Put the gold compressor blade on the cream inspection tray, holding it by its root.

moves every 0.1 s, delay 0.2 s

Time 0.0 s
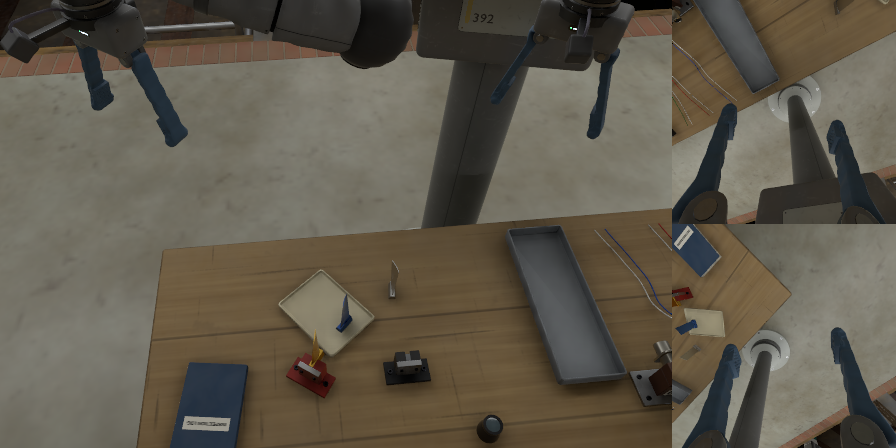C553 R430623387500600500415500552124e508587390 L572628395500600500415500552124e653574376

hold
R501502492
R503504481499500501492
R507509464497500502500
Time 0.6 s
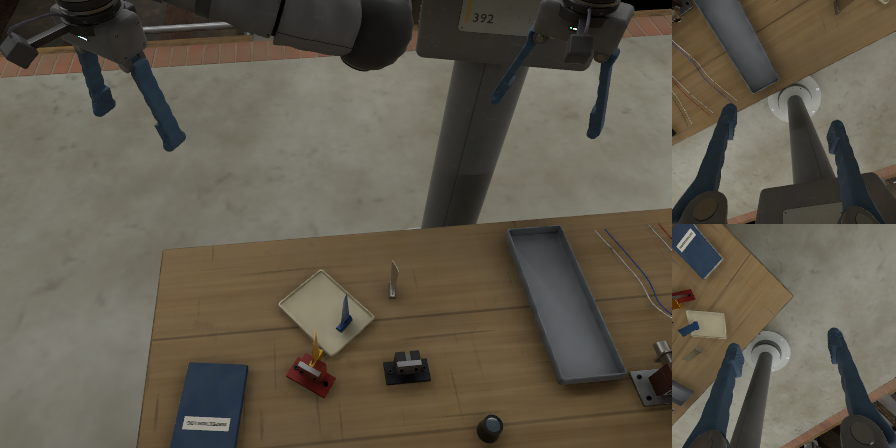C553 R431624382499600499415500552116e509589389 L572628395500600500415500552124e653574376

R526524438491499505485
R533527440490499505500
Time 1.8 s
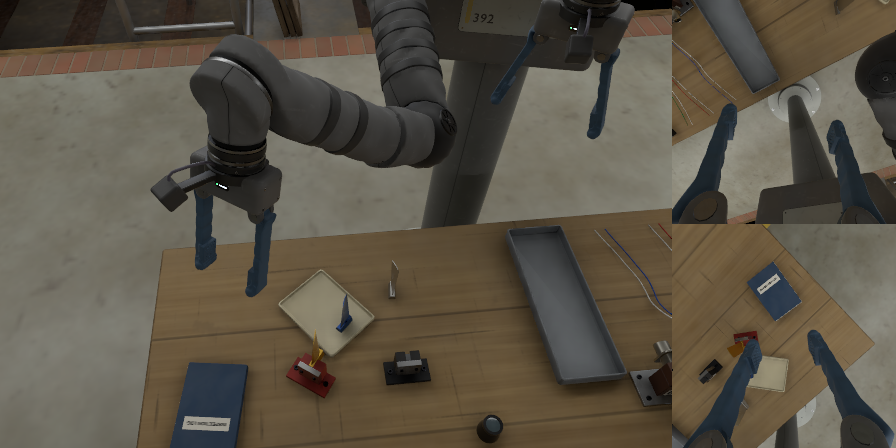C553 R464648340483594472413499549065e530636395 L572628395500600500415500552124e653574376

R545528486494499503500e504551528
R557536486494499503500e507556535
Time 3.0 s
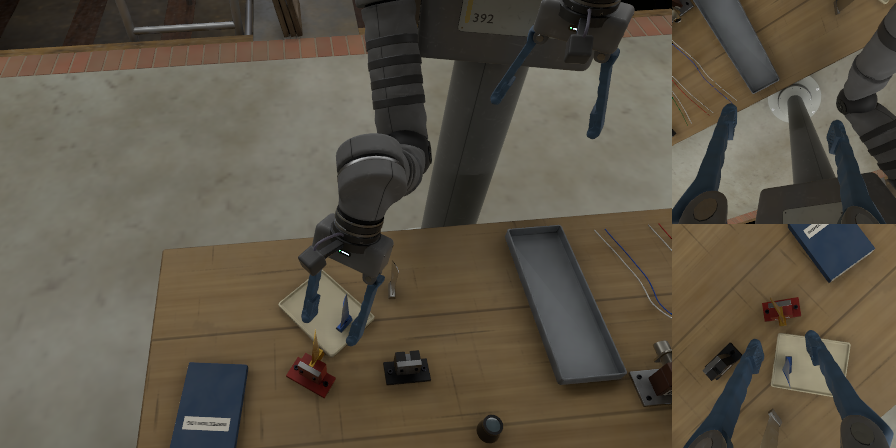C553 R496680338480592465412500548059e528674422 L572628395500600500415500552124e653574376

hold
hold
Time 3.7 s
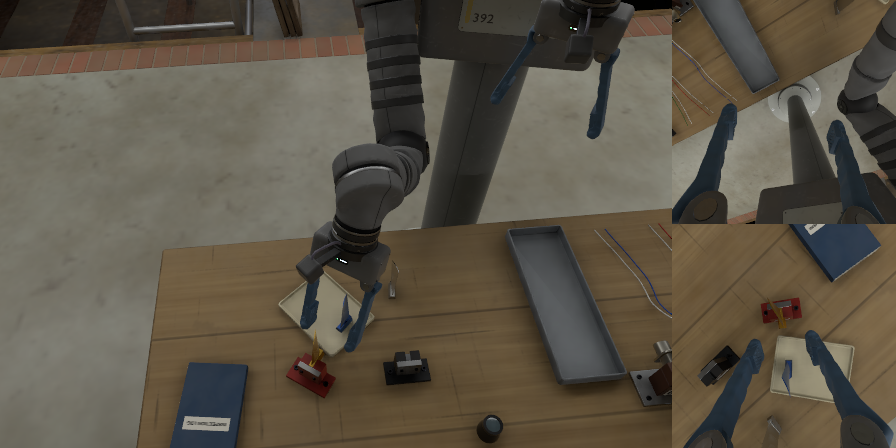C553 R495683336481592465413500549059e528674422 L572628395500600500415500552124e653574376

R493508488
hold
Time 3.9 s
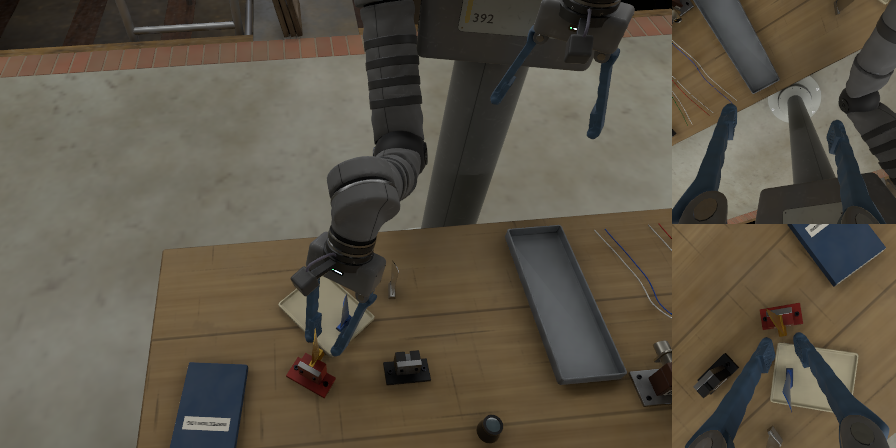C553 R493685334480592465413500549023e527674422 L572628395500600500414500552124e653574376

R498502496
hold
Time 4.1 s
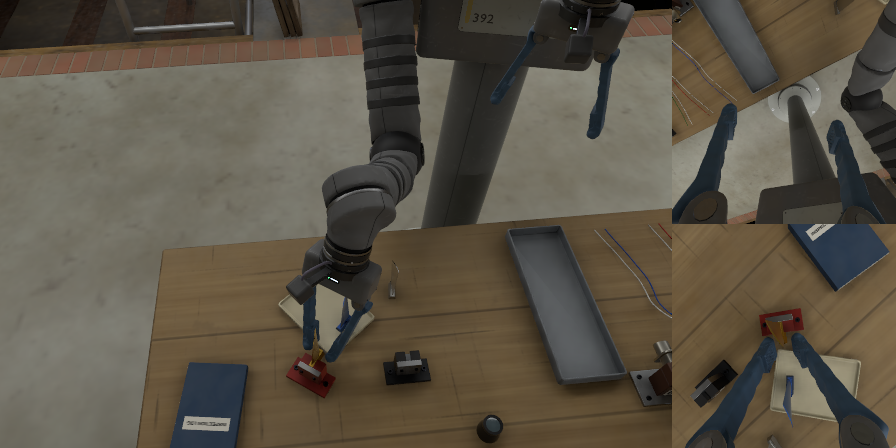C553 R492687332480592465413500549022e525673421 L572628395500600500415500552124e653574376

hold
hold
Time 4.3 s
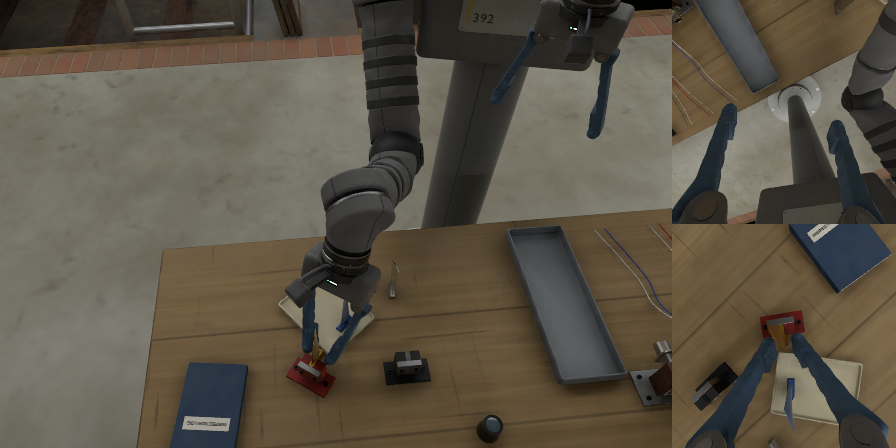C553 R492687331481592465413500549022e525673421 L572628395500600500415500552124e653574376

R499500500500500500490
R499500500500500500490
R499500500500500500490
hold
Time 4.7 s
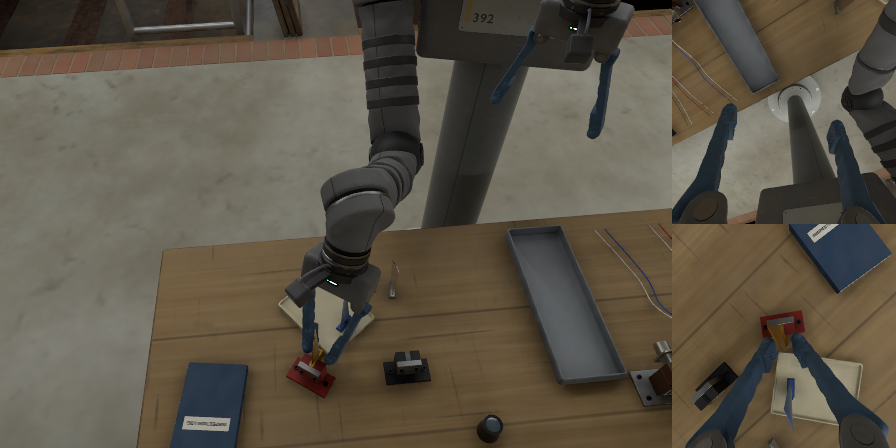C553 R492687331481592465413500549022e525673421 L572628395500600500415500552124e653574376

R500500500500500500487
hold
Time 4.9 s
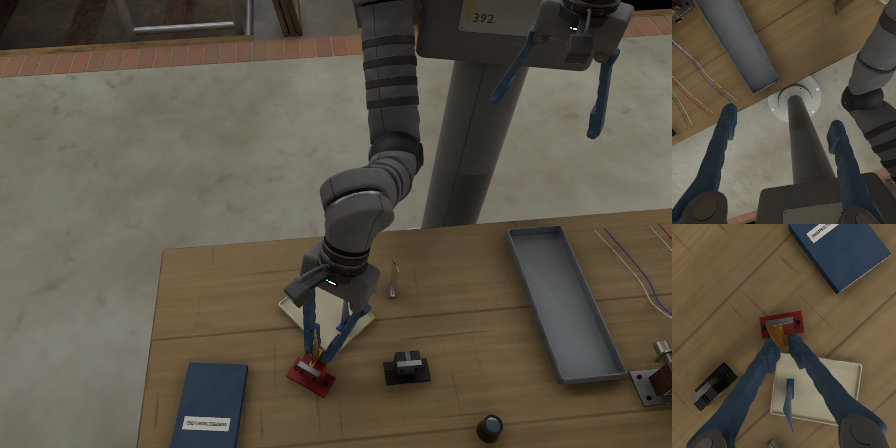C553 R492687331481592465413500549012e525673421 L572628395500600500415500552124e653574376

R500501500
hold
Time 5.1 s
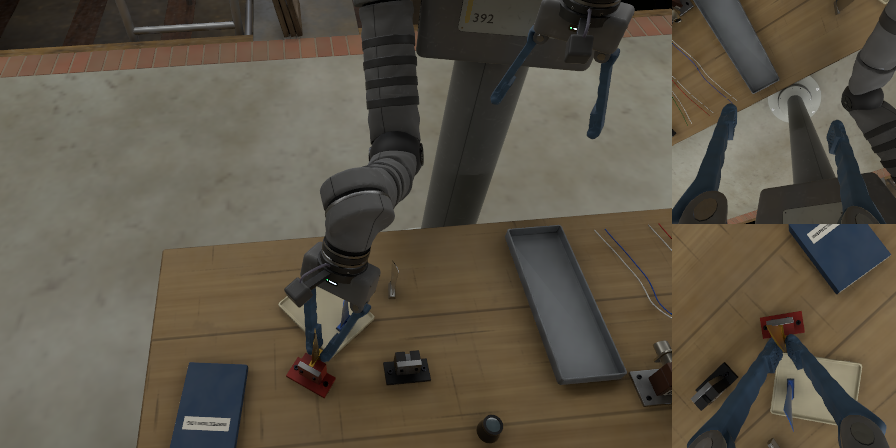C553 R492687331480592465413500549006e525673421 L572628395500600500415500552124e653574376

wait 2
R500500501
R501499502
R503499505
R505499508
R506499510
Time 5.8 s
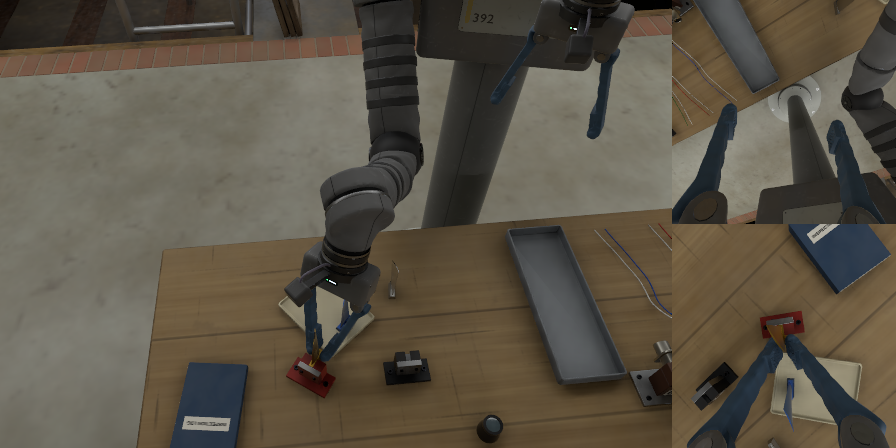C553 R492687331481592465413500549006e525673421 L572628395500600500415500552124e653574376

R506499509
R504500507
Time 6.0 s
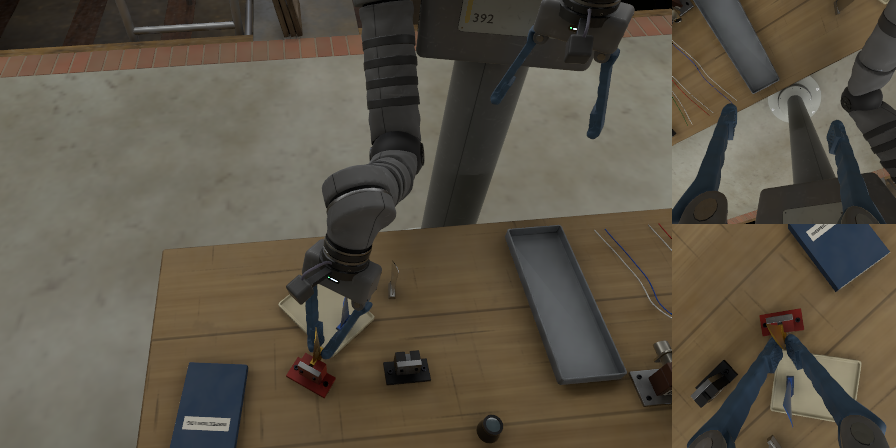C553 R493687333480592465413500549006e526674422 L572628395500600500415500552124e653574376

R502499503
R503494499
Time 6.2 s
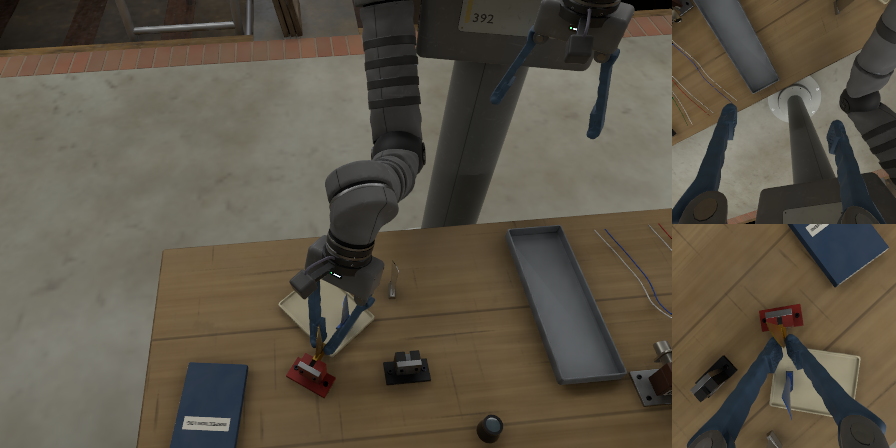C553 R493686334480591465413500549006e526675422 L572628395500600500415500552124e653574376

R502488497
R493482499500499500500
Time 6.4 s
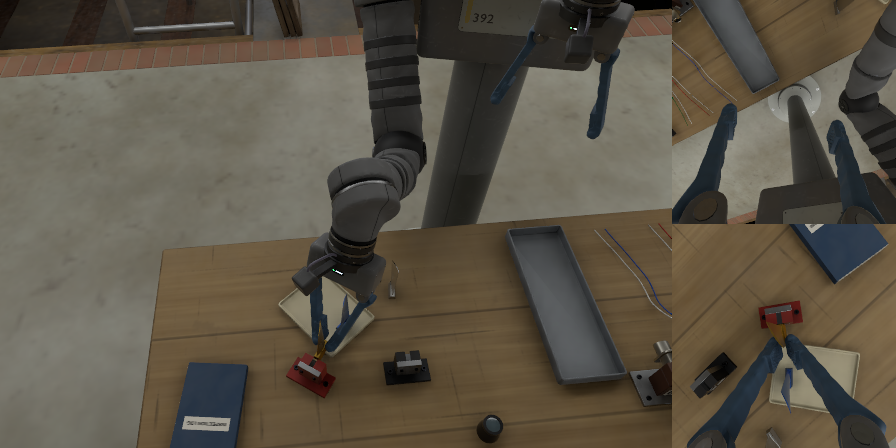C553 R494686335480592465413500549006e527675423 L572628395500600500415500552124e653574376

R479479504500497501500e483495492
R467479511500492500500e472499495
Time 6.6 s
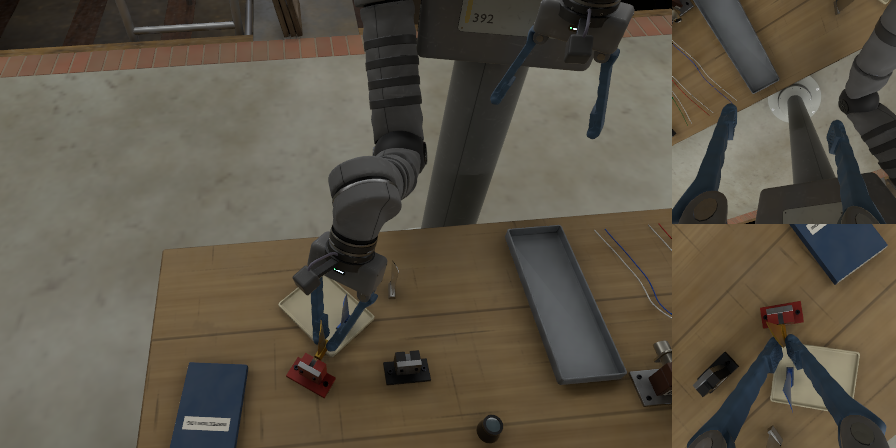C553 R494684334480592465413500549006e527673421 L572628395500600500414500552124e653574376

R462482516500486500500e464502499
R463487520500480499500e461505505
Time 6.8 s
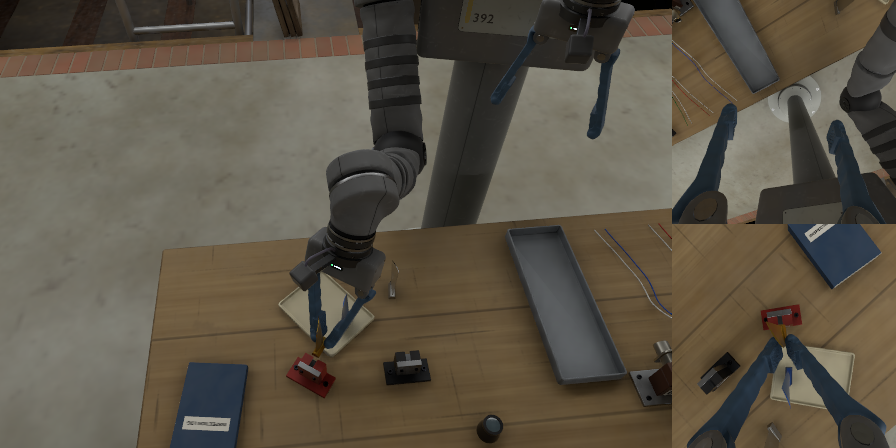C553 R492682335481591465412500548006e525673421 L572628395500600500414500552124e653574376

R468492522500478500500e460507510
R478499525500477500500
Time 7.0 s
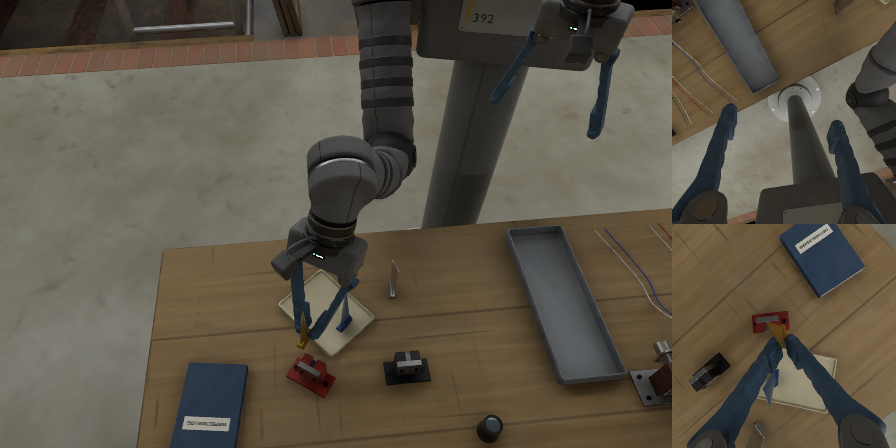C553 R486679337483591463410500543006e520673420 L572628395500600500415500552124e653574376

R490505527500477500500
R504512528500477500500
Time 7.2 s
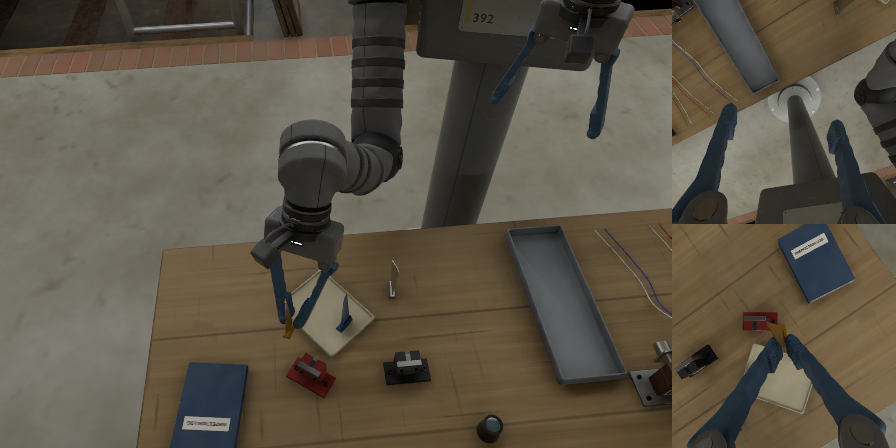C553 R480677340487591461405500531006e513674421 L572628395500600500415500552124e653574376

R515518526500477500500
R525523524500480499500
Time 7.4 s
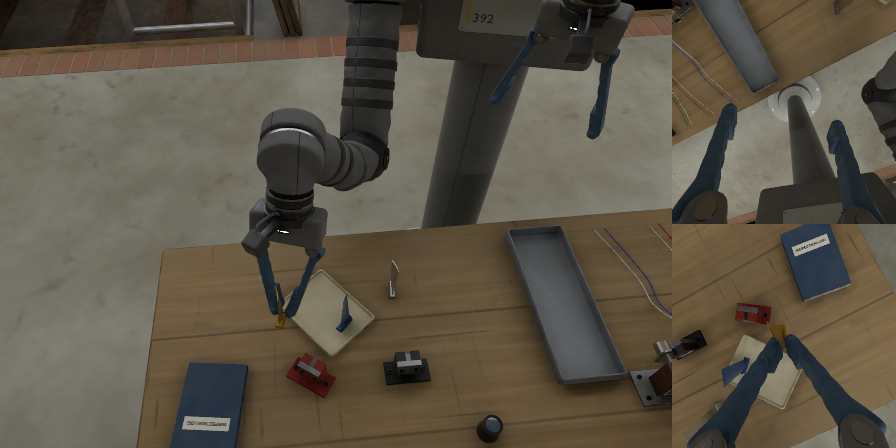C553 R478678346493591460401500516006e506678427 L572628395500600500415500552124e653574376

R529525521501483499500
R528522517501489499500e517514522
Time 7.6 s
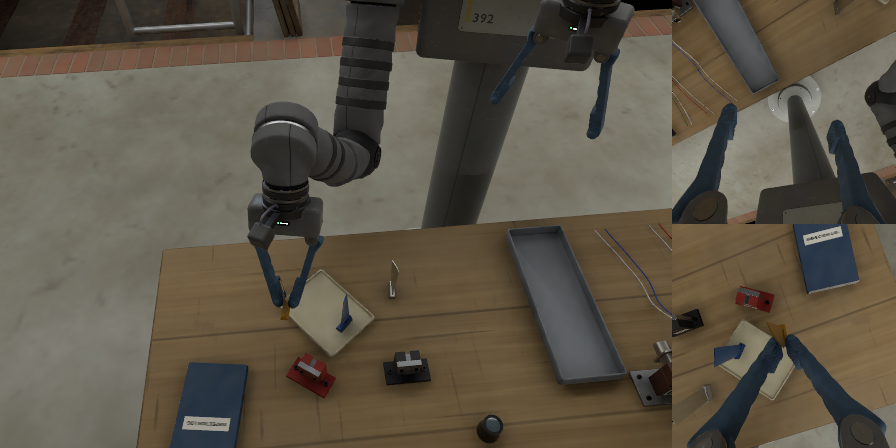C553 R480680350498591459400499503006e506681432 L572628395500600500415500552124e653574376

R523517512e517510517
R514511507e513506510
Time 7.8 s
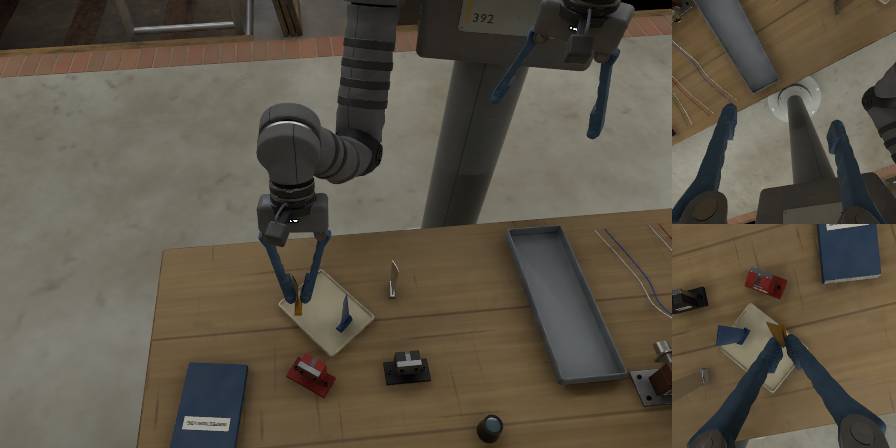C553 R485684353503591459400500494006e509684436 L572628395500600500415500552124e653574376

hold
hold
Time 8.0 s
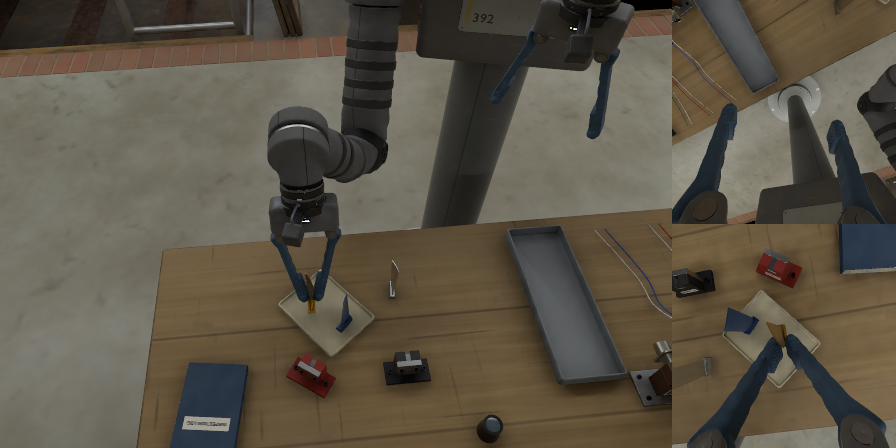C553 R489687355504591459400500491006e512685438 L572628395500600500415500552124e653574376

hold
hold
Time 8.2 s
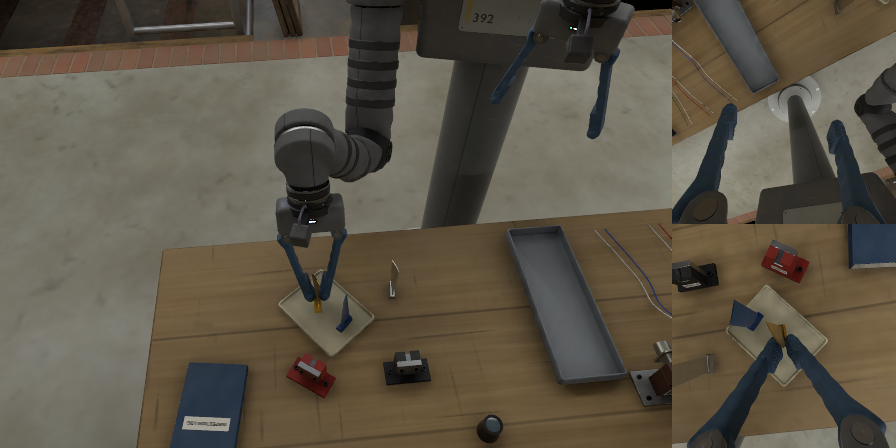C553 R490688356504591460400501490006e512685438 L572628395500600500415500552124e653574376

R500505502
R500509503
R501512503
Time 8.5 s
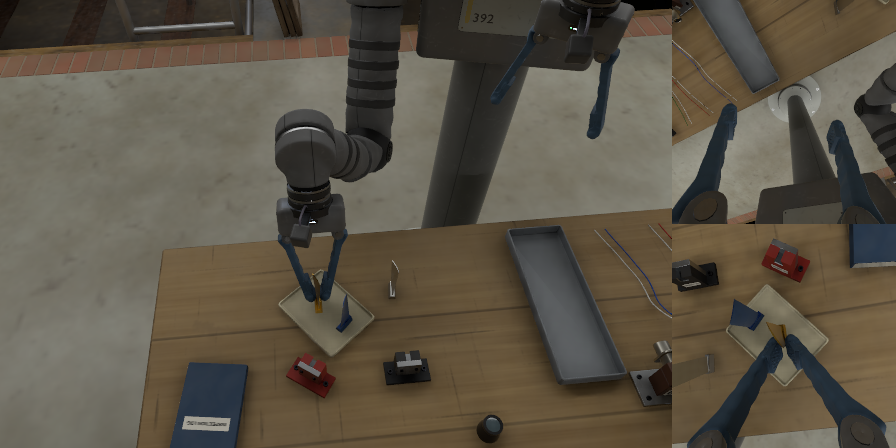C553 R490688356504591460400501490006e512685438 L572628395500600500415500552124e653574376

R501511502500500501500
hold
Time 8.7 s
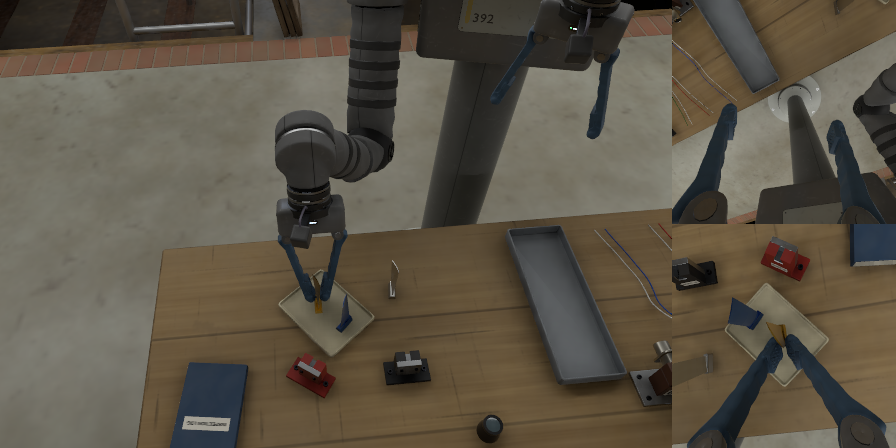C553 R490690356505591460400501490006e515686439 L572628395500600500415500552124e653574376

hold
hold
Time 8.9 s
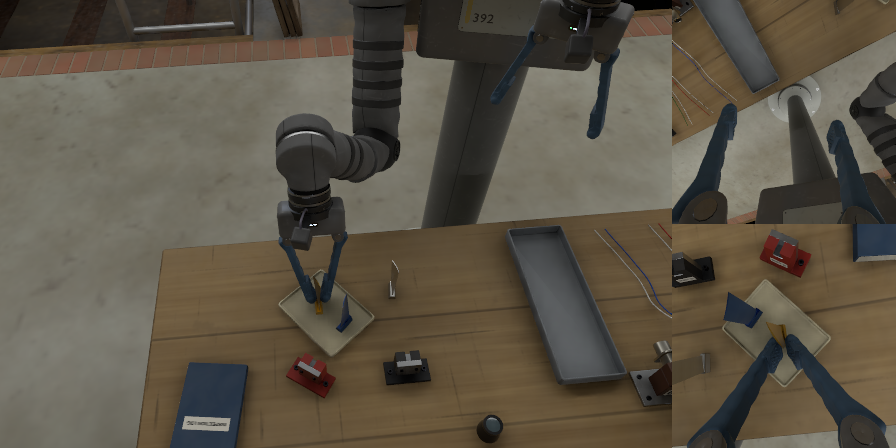C553 R490692357504591460400500490006e518686439 L572628395500600500415500552124e653574376

hold
R500500500500500500510
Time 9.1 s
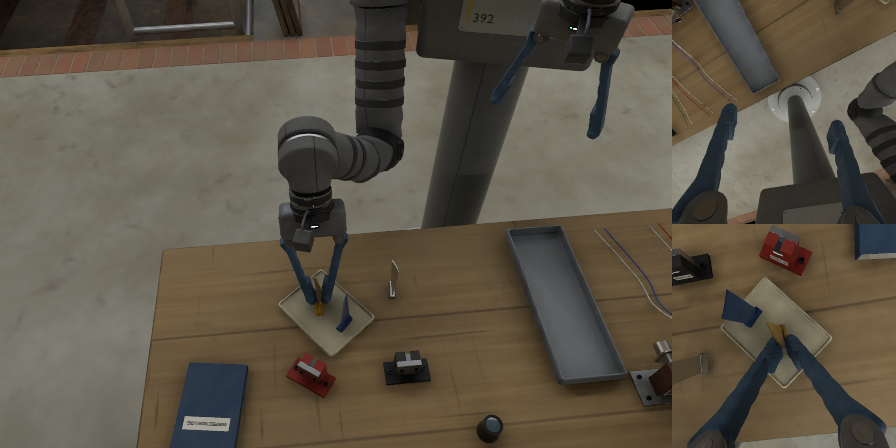C553 R490692357504591460400500490006e518686439 L572628395500600500415500552124e653574376

hold
hold
hold
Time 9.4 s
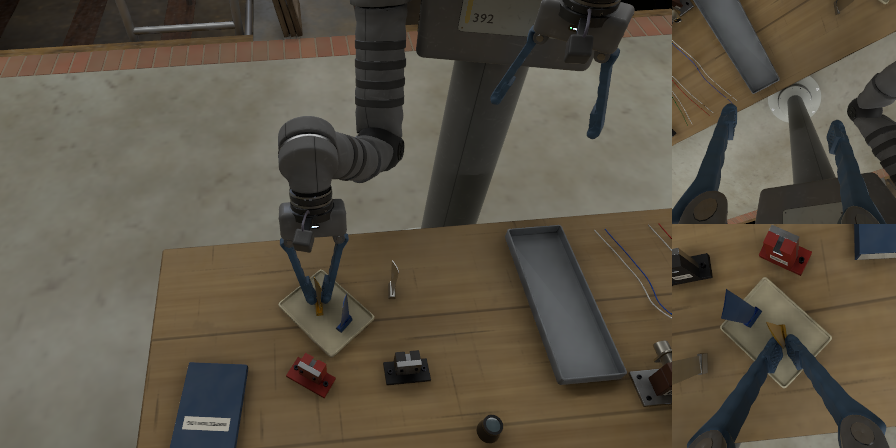C553 R490692357504592460400500490006e518686439 L572628395500600500415500552124e653574376

R500499501500500500504
R499492504499500500500
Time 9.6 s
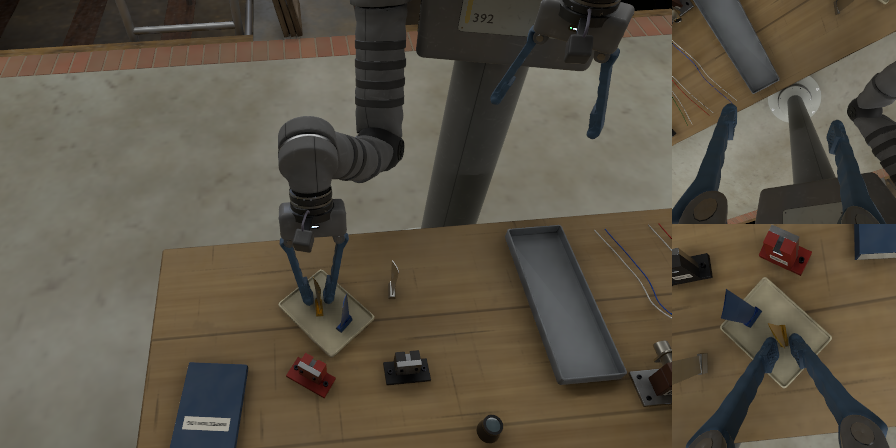C553 R490692357504592460400500490016e518686439 L572628395500600500415500552124e653574376

R498483509498500500515
R495470516494500499500e451505516
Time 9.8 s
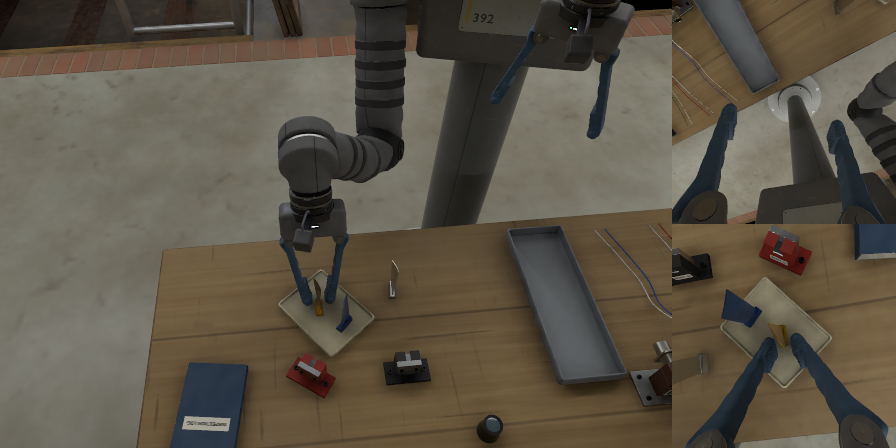C553 R490692357504591460400500490020e517686440 L572628395500600500415500552124e653574376

R493459523491500499512e426503526
R491451528489500498500e415498531
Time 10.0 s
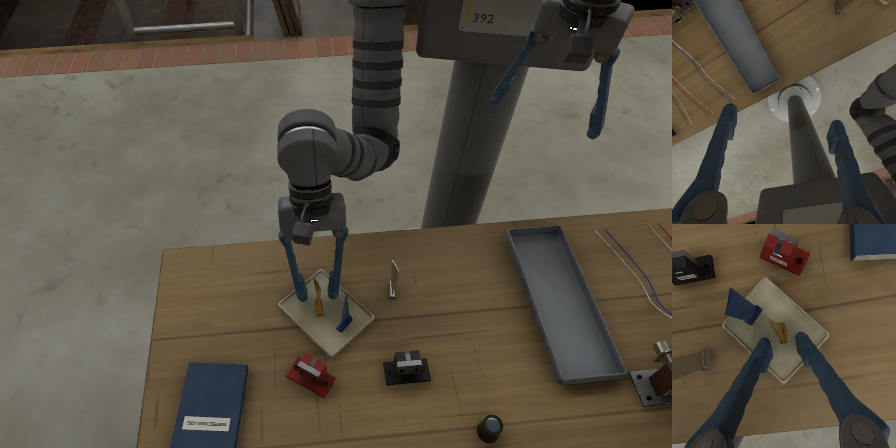C553 R490689358504591459400500491035e516686440 L572628395500600500415500552124e653574376

R491447529488499498500e420492527
R491445527488499498500e434487520
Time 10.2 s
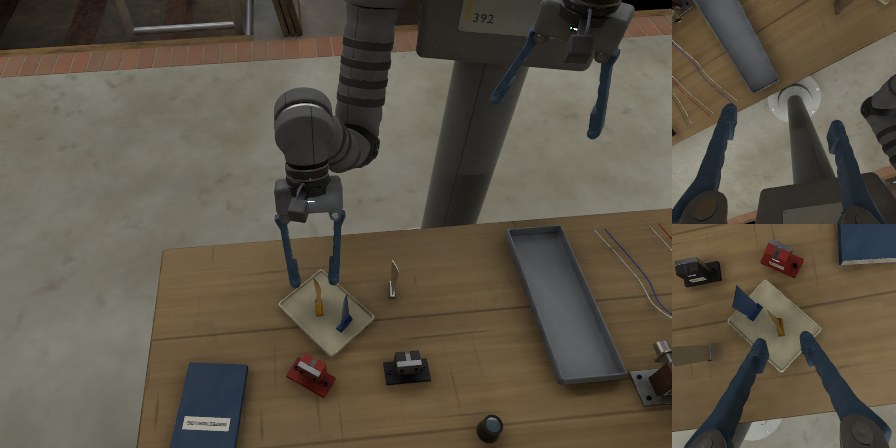C553 R488680363503588452400499491045e499687446 L572628395500600500415500552124e653574376

R490447523488499498500e448485513
R491454517490499498500e462487507
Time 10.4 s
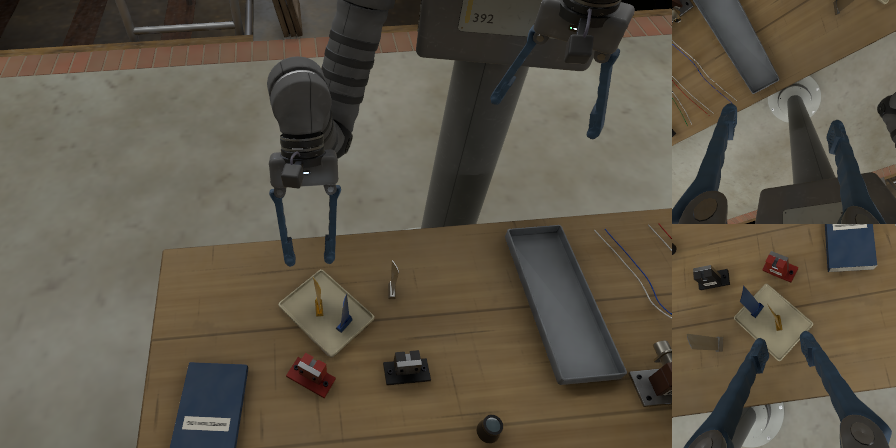C553 R486671368504584446400499491045e487685450 L572628395500600500415500552124e653574376

R493465511492499498500e474489503
R495479506495499499500
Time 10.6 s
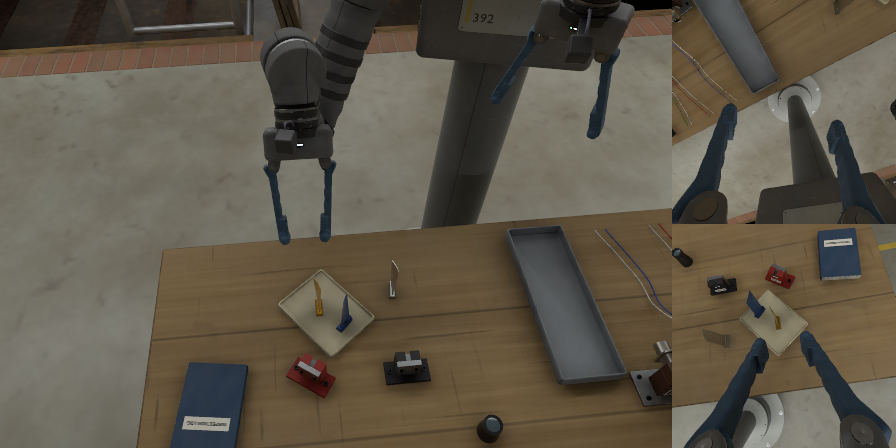C553 R485663371505581441400499491045e480683451 L572628395500600500415500552124e653574376

R498490503
hold
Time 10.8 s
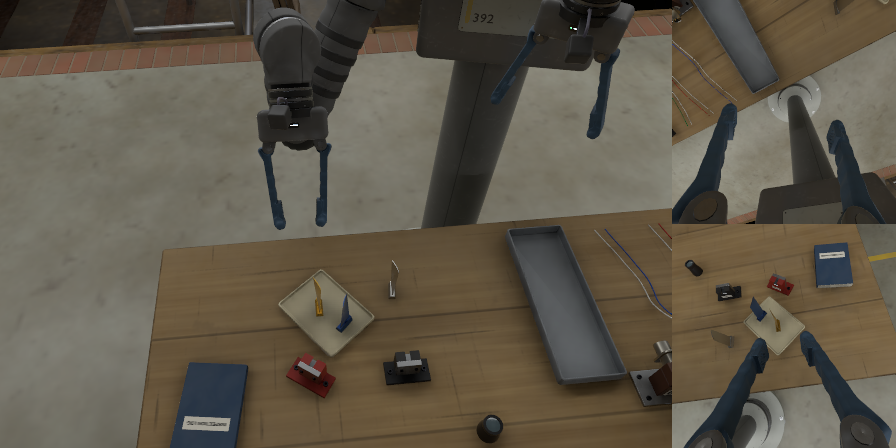C553 R484659372506578438400500490045e477682451 L572628395500600500415500552124e653574376

hold
hold
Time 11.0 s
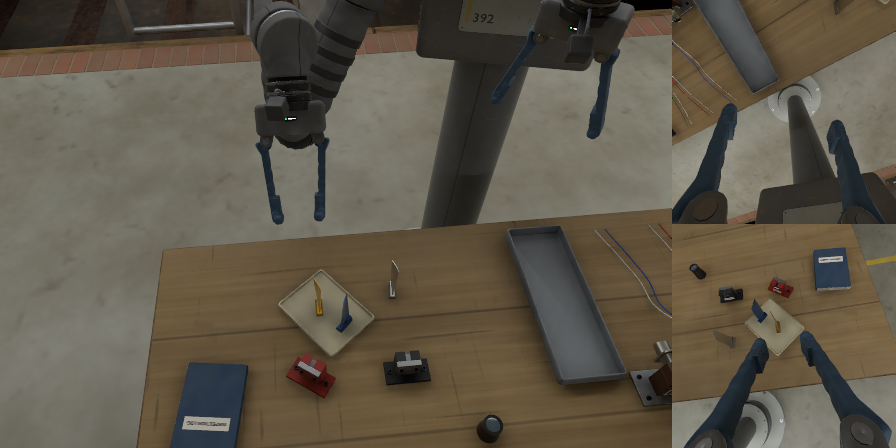C553 R483658373506578438400500490045e476681452 L572628395500600500415500552124e653574376

hold
hold
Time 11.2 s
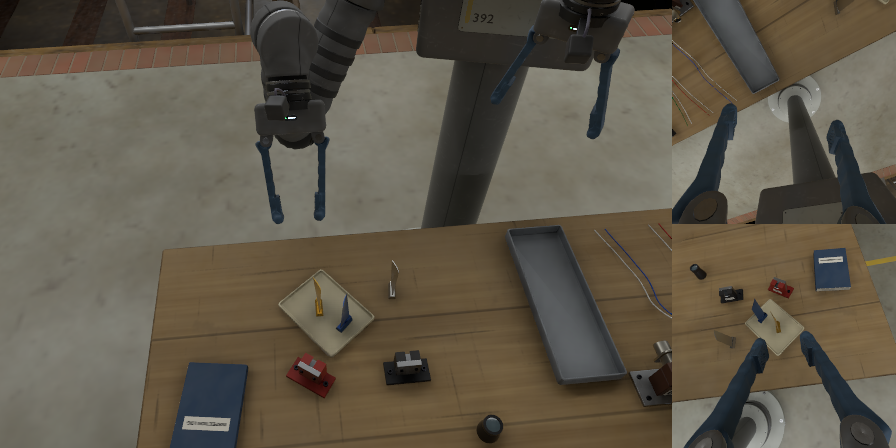C553 R483658373506578437401500490045e476681452 L572628395500600500415500552124e653574376

hold
hold
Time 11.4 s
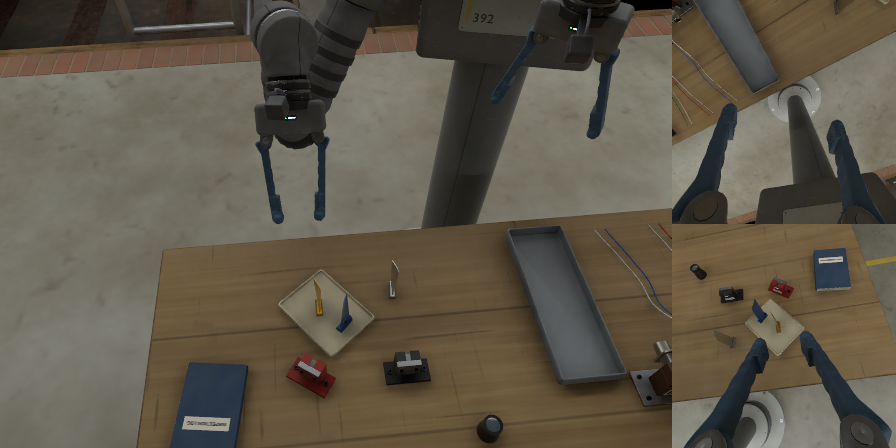C553 R483658373506578437401500490045e476681452 L572628395500600500415500552124e653574376

hold
hold
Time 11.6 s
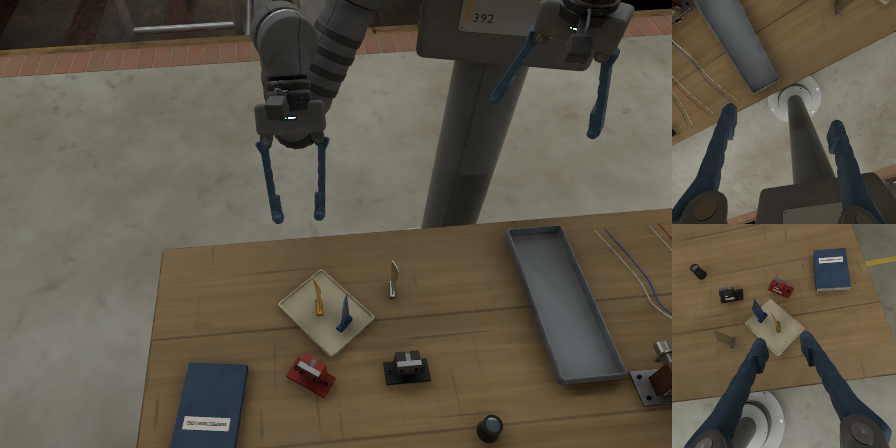C553 R483658373506578437401500490045e476681452 L572628395500600500415500552124e653574376

hold
